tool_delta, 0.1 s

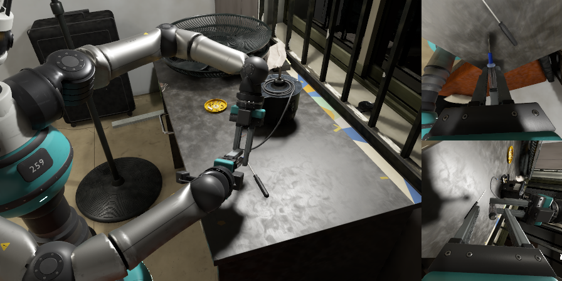R 32 576 585, 30 50 81, 17 -87 47, 56. L 43 590 619, -18 86 -47, 94 1 -35, 16. Camera 698, -4 64 77, 100 6 0

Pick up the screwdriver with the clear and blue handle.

R501500502500499500474 L500500500500500500484
